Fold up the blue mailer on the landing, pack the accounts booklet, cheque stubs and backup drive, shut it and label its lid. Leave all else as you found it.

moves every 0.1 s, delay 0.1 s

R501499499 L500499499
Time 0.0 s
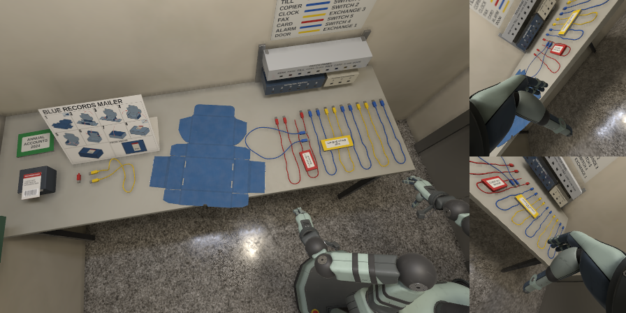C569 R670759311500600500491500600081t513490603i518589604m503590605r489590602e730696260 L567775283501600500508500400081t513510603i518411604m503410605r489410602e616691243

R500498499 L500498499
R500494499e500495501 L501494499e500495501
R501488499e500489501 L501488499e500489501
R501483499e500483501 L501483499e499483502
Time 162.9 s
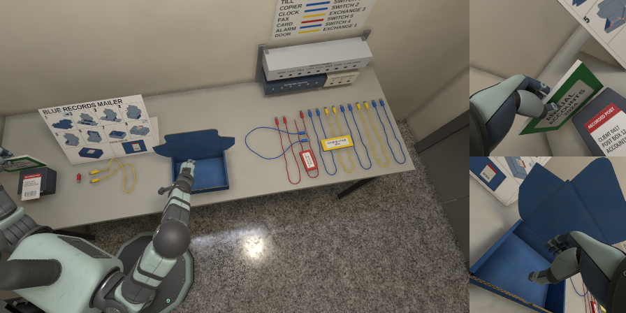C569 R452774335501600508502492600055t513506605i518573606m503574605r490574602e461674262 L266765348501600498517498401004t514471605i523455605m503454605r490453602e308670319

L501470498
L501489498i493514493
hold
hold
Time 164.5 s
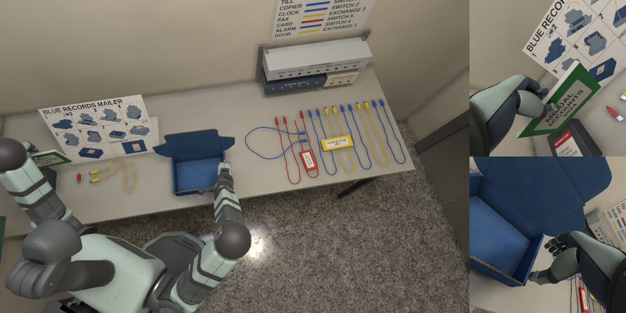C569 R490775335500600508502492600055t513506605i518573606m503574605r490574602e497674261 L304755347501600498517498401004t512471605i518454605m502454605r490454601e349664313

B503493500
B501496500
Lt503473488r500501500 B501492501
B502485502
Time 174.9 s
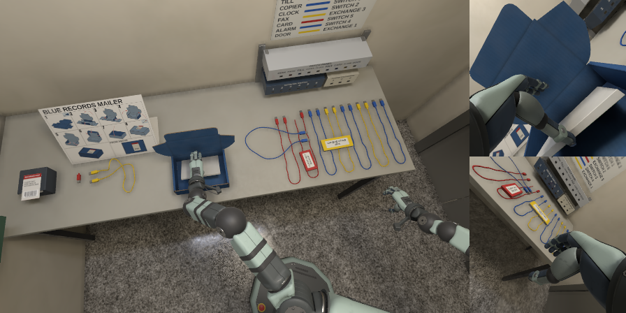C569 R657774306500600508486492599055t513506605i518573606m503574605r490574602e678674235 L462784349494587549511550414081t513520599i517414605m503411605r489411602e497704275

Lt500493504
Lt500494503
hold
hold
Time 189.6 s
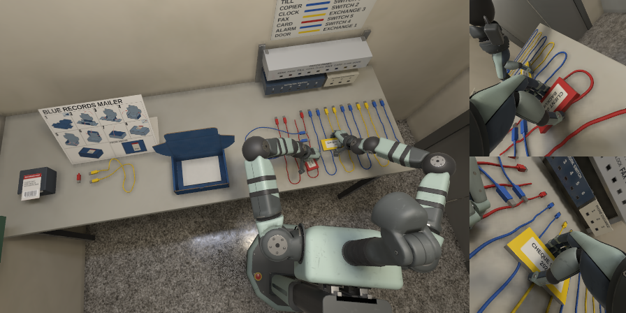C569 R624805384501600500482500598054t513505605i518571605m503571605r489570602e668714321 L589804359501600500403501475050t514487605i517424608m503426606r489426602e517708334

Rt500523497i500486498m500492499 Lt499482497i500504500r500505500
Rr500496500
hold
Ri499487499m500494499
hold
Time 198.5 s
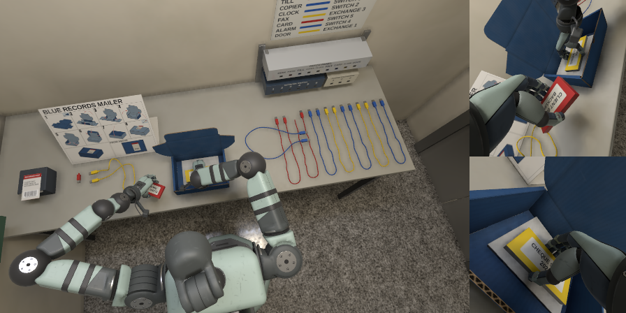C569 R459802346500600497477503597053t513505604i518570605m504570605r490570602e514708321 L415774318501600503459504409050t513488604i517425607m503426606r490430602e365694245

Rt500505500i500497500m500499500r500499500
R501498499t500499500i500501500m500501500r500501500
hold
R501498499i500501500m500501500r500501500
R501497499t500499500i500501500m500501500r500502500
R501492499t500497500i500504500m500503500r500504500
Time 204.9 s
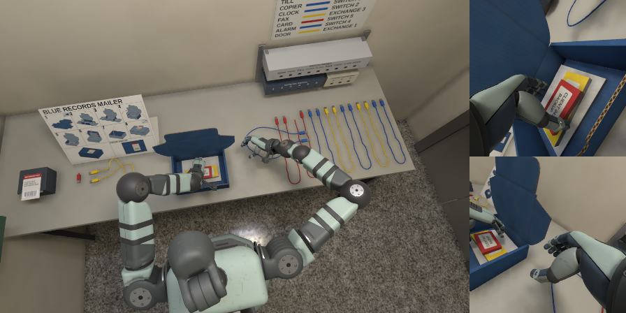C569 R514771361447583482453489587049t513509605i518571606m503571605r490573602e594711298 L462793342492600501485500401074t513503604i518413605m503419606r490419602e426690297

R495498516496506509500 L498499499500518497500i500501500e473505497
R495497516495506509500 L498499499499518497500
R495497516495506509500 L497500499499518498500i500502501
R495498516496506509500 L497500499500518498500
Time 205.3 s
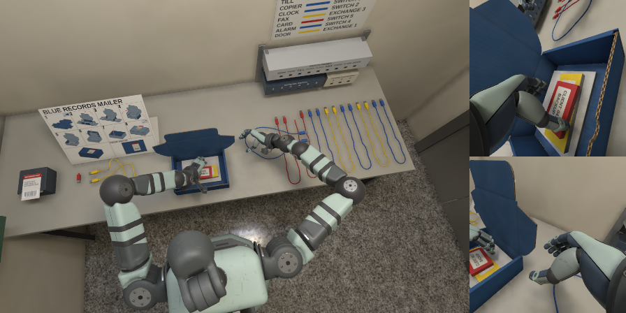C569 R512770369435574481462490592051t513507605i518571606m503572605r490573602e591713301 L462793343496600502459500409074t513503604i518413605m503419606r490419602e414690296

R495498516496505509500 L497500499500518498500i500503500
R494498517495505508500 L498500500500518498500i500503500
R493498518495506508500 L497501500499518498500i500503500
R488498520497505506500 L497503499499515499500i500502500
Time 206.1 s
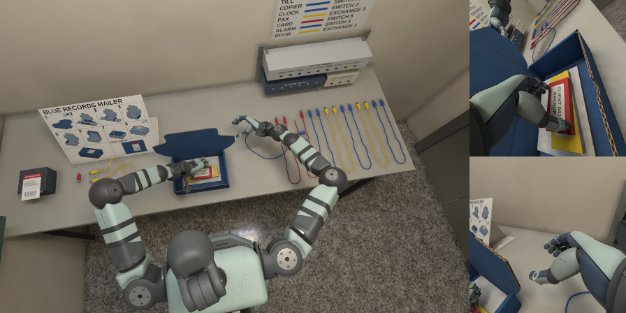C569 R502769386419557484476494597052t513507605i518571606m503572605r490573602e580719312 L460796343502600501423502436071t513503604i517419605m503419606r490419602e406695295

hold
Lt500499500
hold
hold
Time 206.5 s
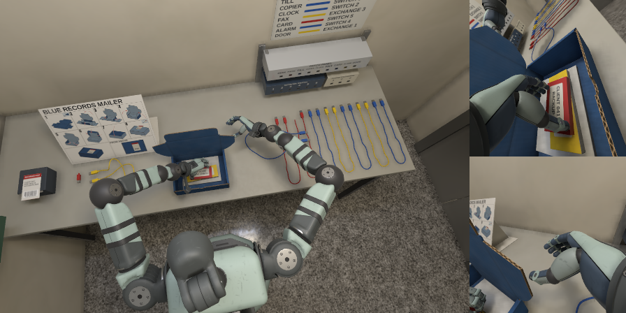C569 R498769385419557484476494597052t513507605i518571606m503572605r490573602e578719313 L461796343502600501423502436072t512503604i517419605m503419606r490419602e406696295

hold
R498499498 Lt501498501
R496499498
hold
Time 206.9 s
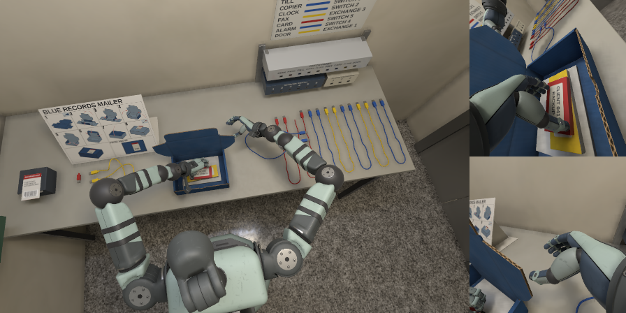C569 R497769385419557484476494597052t513507605i518571606m503572605r490573602e578719313 L461796343502600501423502436072t512503604i517419605m503419606r490419602e406696295

Lt501498500
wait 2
L499503498
L499505498t501497501
L499506498
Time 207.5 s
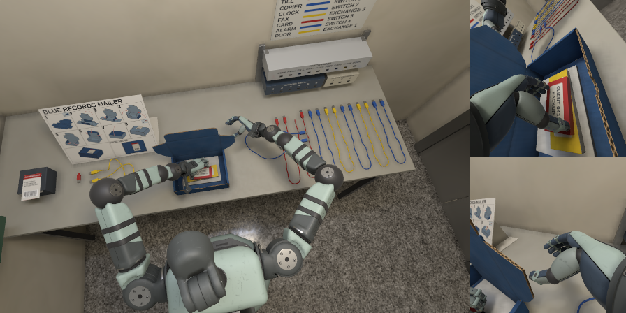C569 R497769385419557484476494597052t513507605i518571606m503572605r490573602e578719313 L461796343502600501423502436072t512504604i517419605m503419606r490419602e406696295

L499507498
L498508498
Li500501500
Lt501490502i500504501m500502500
Lt501483502i500508501m500504500
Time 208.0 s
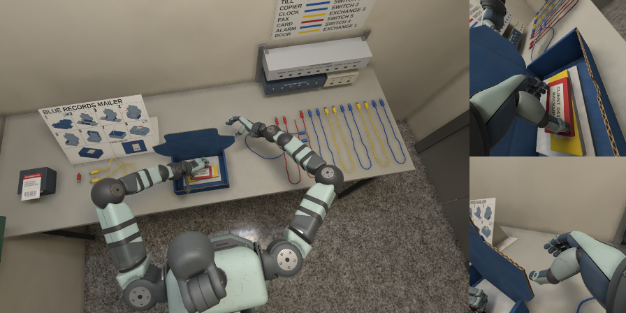C569 R497769385419557484476494597052t513507605i518571606m503572605r490573602e578719313 L461796344501600501423501436074t512505604i518419605m503419606r490419602e407696296

Lt501480501i500510501
R499500498e501506500 Lt501478501i500510501m500503500
R501500488e509504494 Lt501481501
R504501477e516498488 L499509498t501488501i500502500
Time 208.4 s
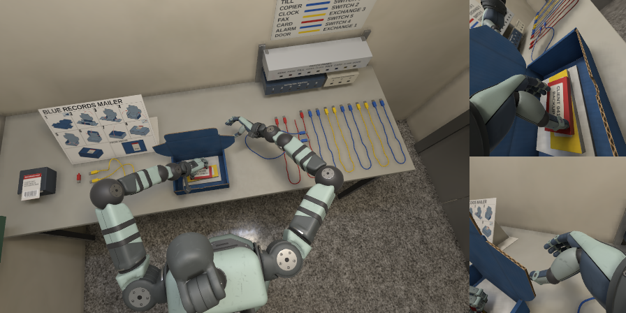C569 R497769384419557484476494597052t513507605i518571606m503572605r490573602e578720313 L460796343501600500423501436063t512499605i518425606m503423606r490419602e406696295

R504501472 Lt500494501i500498500m500499500
R501503471 L499509497t500497500i500496499m500498499
R495504472500500500500 L498508497t501499500i500495500
R488504473t501497500 Lt501500500m500498500
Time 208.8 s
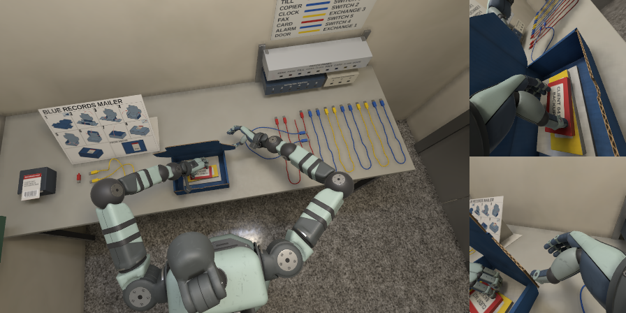C569 R498770372419557485477494597049t512510604i518571606m503572605r490573602e586719307 L461796344501600500423501436063t512499605i518424606m503422605r490419602e407696296

R480502476t501496500 Lt501500500i500497500
R474499482t502495500 Lt501500500
R470497490 Lt501500500m500499500
R469495498500500501500t503494500 L497508497t501500500
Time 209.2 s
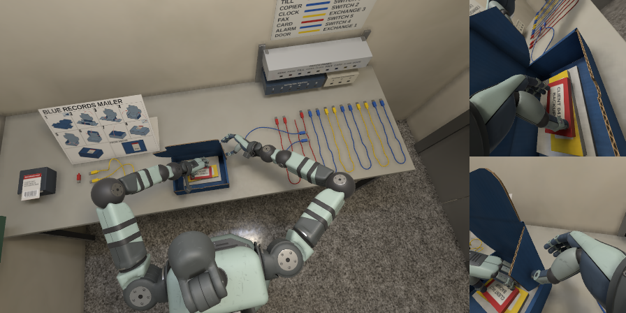C569 R490771364419557484477494597050t511509604i518571606m503572605r490573602e586719307 L461796344501600500423501436068t512501605i518421606m503420605r490419602e407696296

R472496504498500502500 Li500499499
R476498507497501504500t503497500
R479500508496501506500t503499500 L497508497
R482501508495501506500t503501500 L498509497t500498500
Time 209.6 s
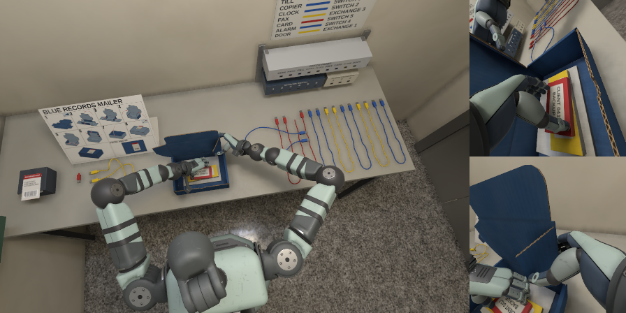C569 R479770366417553483477496597056t512503604i518571606m503572605r490573602e579719313 L461796344501600500423501436071t512503604i518420605m503420605r490419602e407696296

R489501505t502503500
R495500502499501501500t502504501
Lt501497501
Rt501504501
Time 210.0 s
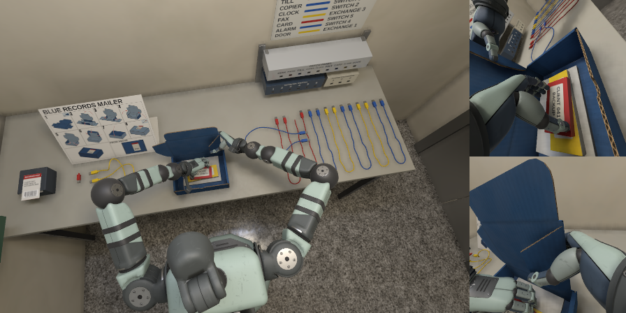C569 R476770368414548482478499598055t513504604i518571606m503572605r490573602e575721315 L461796344501600500423501436072t512504604i518420605m503420605r490419602e407696296

Rt500501500m500499500r500499500
Rt499500500i500496500m500495500r500495500
Rt499499500i500493500m500492500r500492500
Ri500490500m500490500r500489500
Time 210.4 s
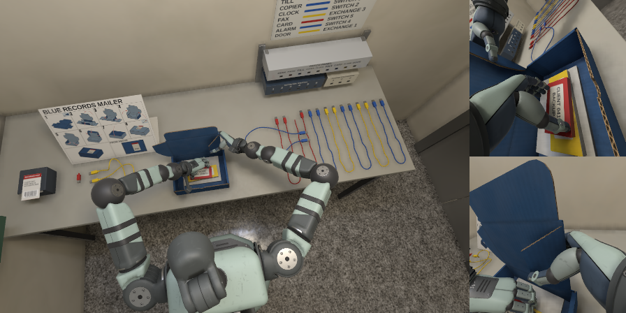C569 R476770368414548482478499598052t513504605i518569606m503569605r490570602e575721315 L461796344501600501423501436072t512505604i518420605m503420605r490419602e407696296

Ri500489500m500489500r500489500
Rt500499500i500489500m500489500r500489500
Ri500489500m500489500r500489500
Ri500493500m500495500r500495500
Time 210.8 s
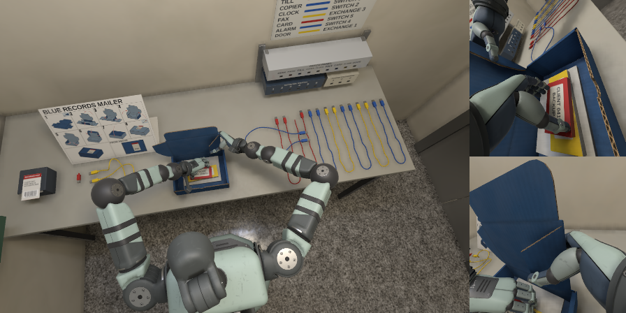C569 R476770368414548482478499598041t513503605i518556606m503556605r490556602e575721315 L461796344501600501423501436072t512505604i518420605m503420605r490419602e407696296

Ri500496499m500497500r500495500
Rt500507500i500497498m500500499r500495500
Rt501511500i500496498
Rt501511500m500500499
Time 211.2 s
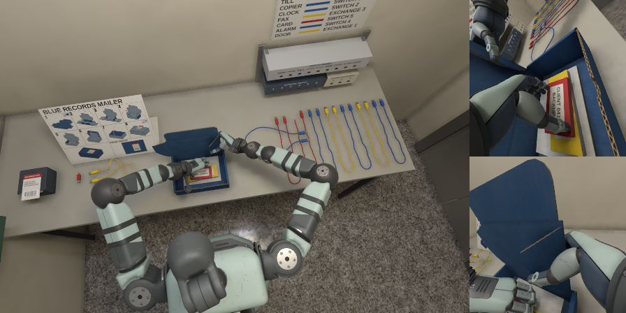C569 R476770368414548482478499598036t512503605i518551605m503551605r489549602e575721315 L461796344501600501423501436072t512505604i518420605m503420605r490419602e407696296

Rt501511500i499494499m500498500r500497499
Ri499493499m500497500r500497499
Rt500512498i499488497m500493499r500496498
Rt500513498i499487497m500492499
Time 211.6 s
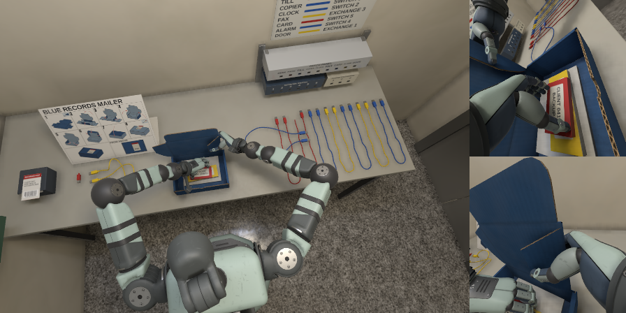C569 R475770368414548482479498598024t513511605i517547605m504549604r489547602e575721315 L461796344501600500423501436072t512505604i518420605m503420605r490419602e407696296

Rt500513498i500488497m500493499r500499500
Rt500511498i500489497m500494499
R500500499t500504500i500492498m500496500r500501501
Rm500496500
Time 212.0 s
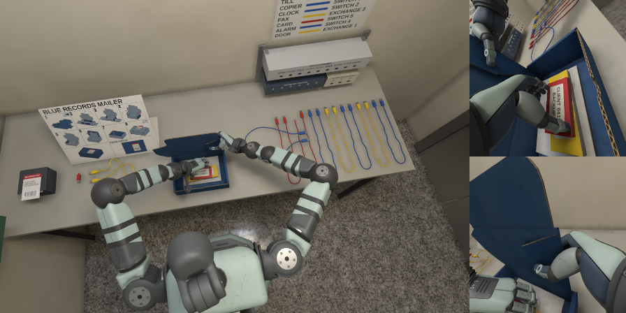C569 R475770368414548482479499598007t513521603i518539604m503541603r489545602e575721315 L461796344501600500423501436072t512505604i518420605m503420605r490419602e407696296

Rt500505499i498493497m500496500r500499500
Ri499496498m500497500
Rt500508499m500497500
Rt500503500i500499500m500499500r500501500
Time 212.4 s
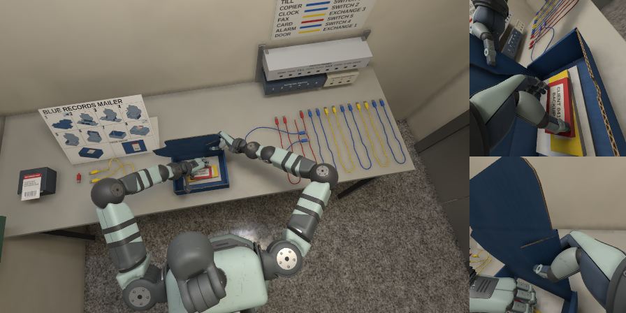C569 R475770368414548482479499598006t512520604i517538604m503539605r489545602e575721315 L461796344501600501423501436072t512505604i518420605m503420605r490419602e407696296

R501500500t500499500i501500500m500501499
R501500500r500502500
R502500500t500499500i500501500m500501499
R507500500t500499499m500501499r500502500
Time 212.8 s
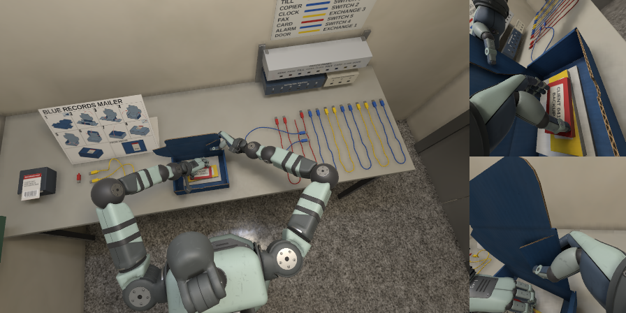C569 R476770368414548482479499598010t513517604i519540605m503541605r489546602e575721315 L461796344501600500423501436072t512505604i518420605m503420605r490419602e407696296

R514500500t500499500i500501501m500502500r500503500
R518500501t500496500i500506501m500508500r500508500e513505492
R519499501t500494500i499514500m500516501r500511500e512505492
R522500501t500493499i499517498m501519499r500511500e512500491
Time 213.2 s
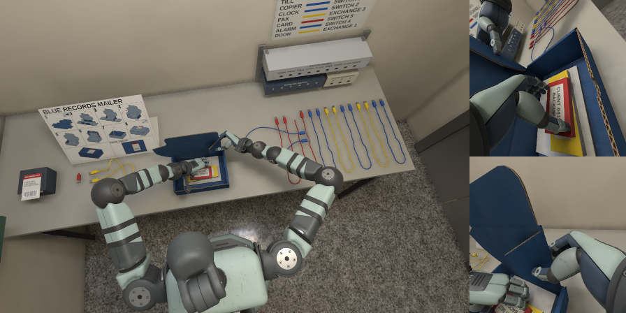C569 R483770369414548482479499598020t512513604i519545606m503546605r489552602e579722313 L461796344501600501423501436072t512505604i518420605m503420605r490419602e407696296

R525500501t501495500i498518498m501512500
R527499502t500499500i499509500
R526499502t500502501i500502501m500500501
R517500501t500504501
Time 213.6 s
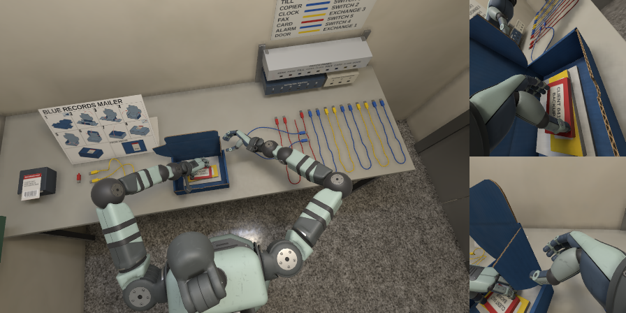C569 R494770369414548482479499598042t513508604i517563605m504561605r489560602e585721308 L461796344501600501423501436072t512505604i518420605m503420605r490419602e407696296

R506500500t500504500
Rt500504500
Rt500504500
Rt500503500
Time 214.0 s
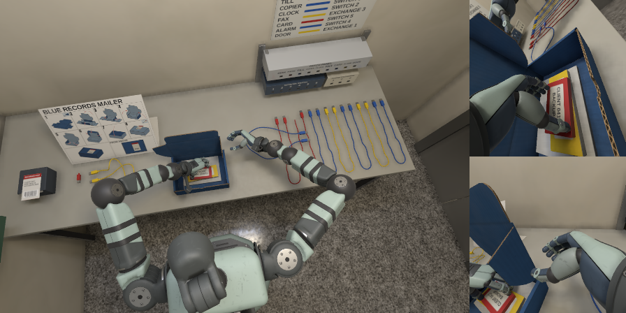C569 R498770369414548482479499598036t513513605i518561605m503561605r489561602e588721306 L461796344501600501423501436072t512505604i518420605m503420605r490419602e407696296

Rt500503500
R500500496501498499500t500503500 L497506497t501488501i500505501m500503500r500508500
R503501488504493495500t500503500 L498500498t501475501i500513501m500507500
R505501482506489491500 L499491497500501500500t502461496i500521500m500511499
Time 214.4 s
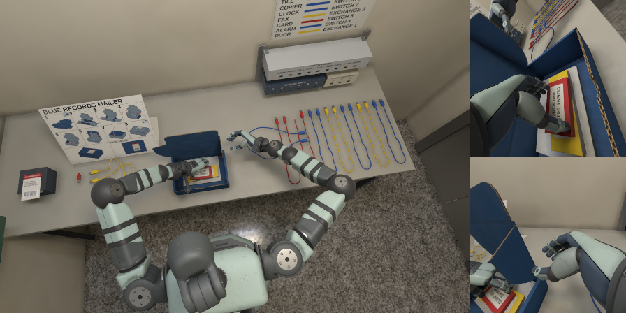C569 R498770368416550480476498597032t513516605i518561605m503561605r489561602e588721305 L461796343501600500423501436069t512503604i518421605m503421605r490423602e407696296

R506501479506488490500 L497479492501503499500t503458492i499523498m500512499r500503500
R507501478506489491500 L491470487500502497500t500507499i500498499m500504500r500504500
R506501477506489491500 L481470485498498493500t499523503i500489500m500498501r500501500
R503500484504492493500 L482482489498497493500
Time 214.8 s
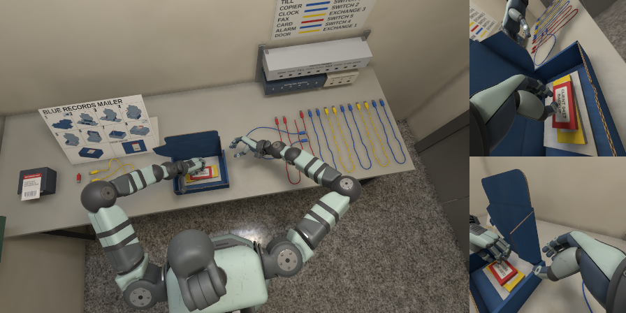C569 R501771359428563472459494591031t513518605i518561605m503561605r489561602e590717303 L458787340504600499422503438027t514475603i517438605m503431605r490428602e403690291

R500500494
R500501499 L498500500
hold
hold
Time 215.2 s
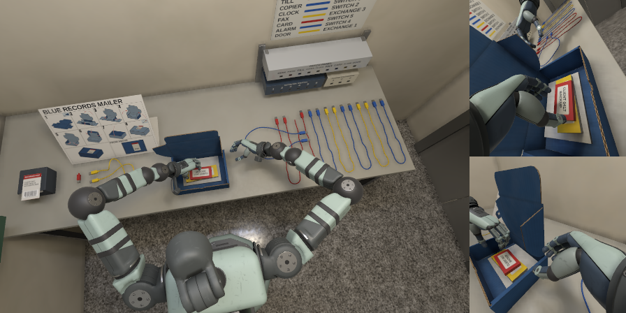C569 R502772357432567470454494589031t513518605i518561605m503561605r489561602e591715301 L455784339509600498423506436052t513493605i517429605m503428606r490428602e397688287

hold
L499500498500500499500
hold
hold
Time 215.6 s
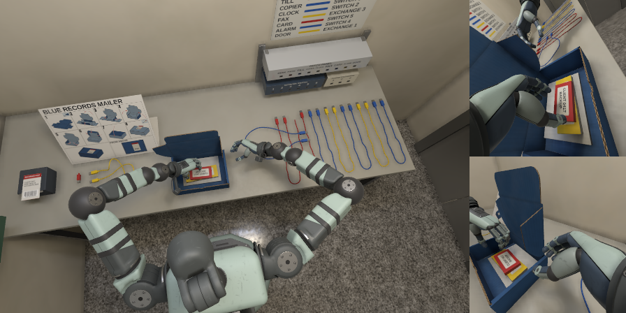C569 R502772356432567470454494589031t513518605i518561605m503561605r489561602e591715301 L455784338509600498423506436052t513493605i517429605m503428606r490428602e397688287

R501500494502497497500 L493496498499497497500
R503501488503494495500 L486493496497494494500
R503501485504493494500 L483492495497493492500
R502500485504492494500 L482493496497493492500
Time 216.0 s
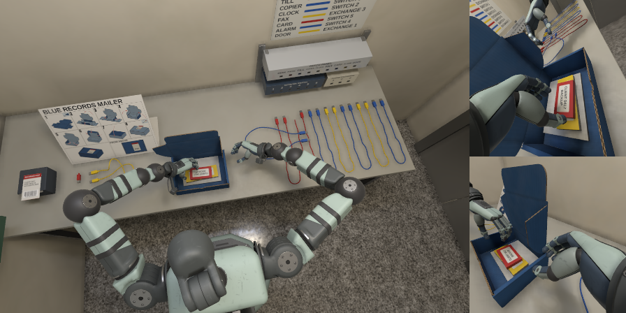C569 R503772354437571468449493586031t513518605i518561605m503561605r489561602e592714301 L451782338515599496427509432052t513493605i517429605m503428606r490428602e394689284

R504501483505490493500 L479494497496491490500
R506502480506489491500 L476495497495489488500
R506502478506489490500 L475496496494489487500
R506502478506488490500 L475495497494489487500
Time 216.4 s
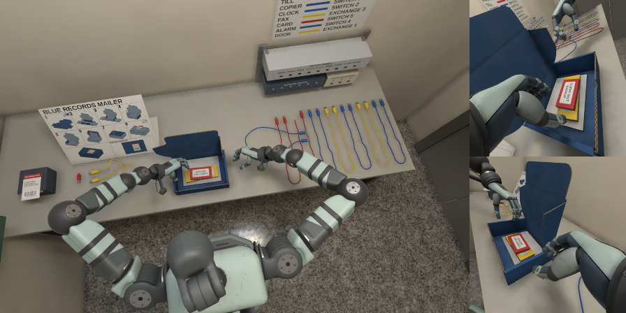C569 R505773346451580466436494576031t513518605i518561605m503561605r489561602e593711299 L443779337532594493440514421052t513493605i517429605m503428606r490428602e383692277

R504502479506488491500 L475495497494488488500
R501502480507489491500 L476496497495488488500
R494503482508489491500 L476496496495488488500
R485504486509489491500 L475496496494488487500
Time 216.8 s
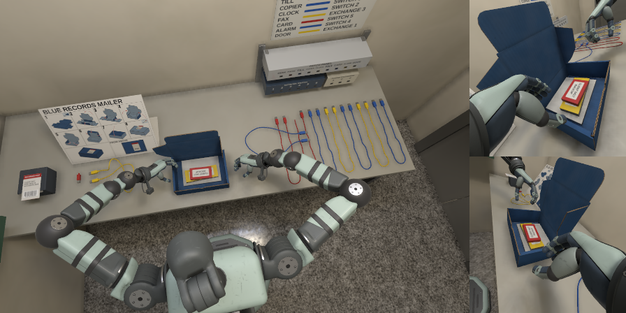C569 R507775337469589467423497564031t513518605i518561605m503561605r489561602e593708298 L433777336551586492458517411052t513493605i517429605m503428606r490428602e374697269

R471505491510490492500 L475496497494488487500
R459506496511491494500e465490529 L475497497495488488500
R454507498512491495500e457492531 L476496496495489488500
R453508498512491495500e453492529 L476495496494489487500
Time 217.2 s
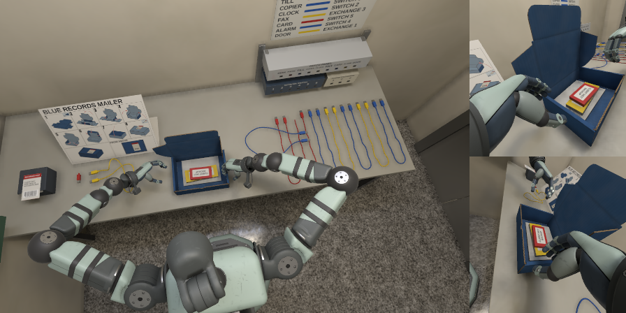C569 R493778335484596479414497551031t513518605i518561605m503561605r489561602e582702306 L422775335568574496479515403052t513493605i517429605m503428606r490428602e366703259

R454507497512492495500e449491525 L476495498494488487500
R455507498512492495500e448493521 L477495502495488488500
R458512504511492495500e449501519 L480493516496491490500
R465518511509494496500 L483492531497493493500
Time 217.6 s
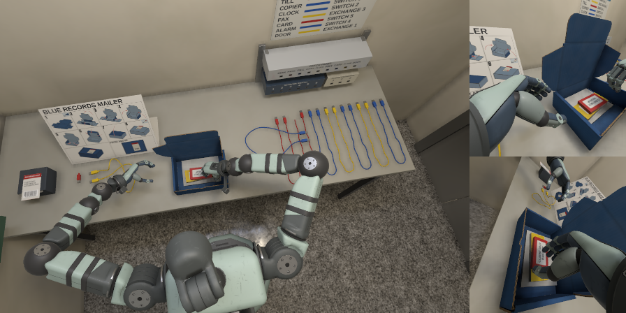C569 R473781335495600495408497538031t513518605i518561605m503561605r489561602e561698317 L412772336580559503498508400052t513493605i517429605m503428606r490428602e362709251

R479524519506497498500 L489492543498496496500
R493527523 L495491549
R500521515 L499491551
R502514505 L504492547
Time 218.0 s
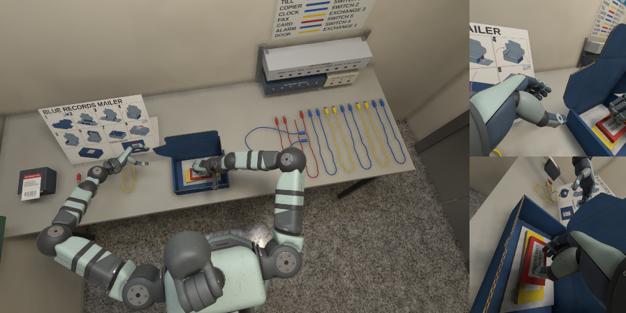C569 R465792344498600502406498534031t513518605i518561605m503561605r489561602e546704323 L407769356583555505503506400052t513493605i517429605m503428606r490428602e367711263

R501510499 L518495535
R500509498 L530497523
R501506498 L523498512
hold
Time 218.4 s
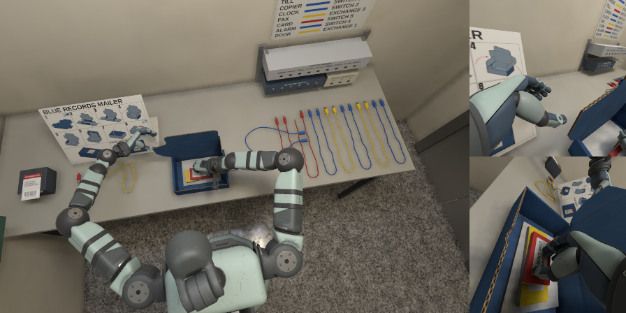C569 R464796345498600502406497534032t513517605i518561605m503561605r489561602e545708324 L415767371583555505502506400052t513493605i517429605m503428606r490428602e375714277

Rt500501500
hold
hold
hold
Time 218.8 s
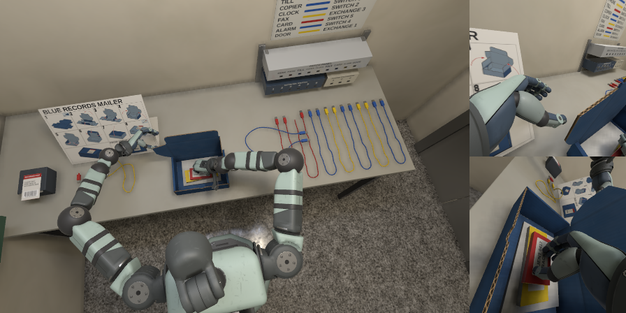C569 R464796345498600502406498534031t512517604i518561605m503561605r489561602e544708324 L416768371583555506503506400052t513493605i517429605m503428606r490428602e376715279

Rt501502500 L502499500
L503499500
hold
hold
hold
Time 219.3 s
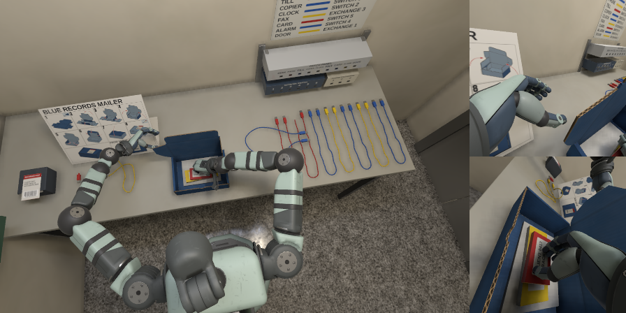C569 R464796345498600502406498534031t513517604i518561605m503561605r489561602e544708324 L416767371583555506503506400052t513493605i517429605m503428606r490428602e376715279

R502505499
R502506499t501502501
R502507499
R503508499t501503500
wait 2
Rt500503500
hold
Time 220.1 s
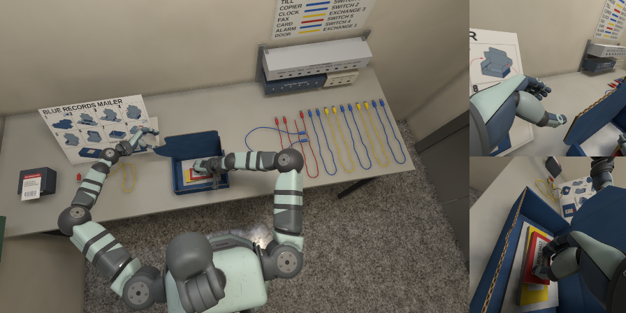C569 R464796345498600502406498534031t513518604i518561605m503561605r489561602e544708324 L416767371583555506503506400052t513493605i517429605m503428606r490428602e376715279

hold
L502501487
R502509499 L503501475
R502508498 L504501471
Rt499504500 L507503472t500500499e488496481
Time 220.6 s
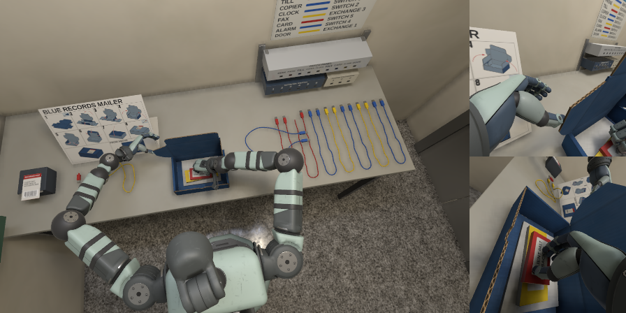C569 R464796345498600502406498534031t513517605i518561605m503561605r489561602e544708324 L417768364583555506503506400051t513492605i517429605m503428606r490428602e373712275

L512504475t500502499
L518504478
L525502484t501505500
Rt501505500 L529500491t502506500
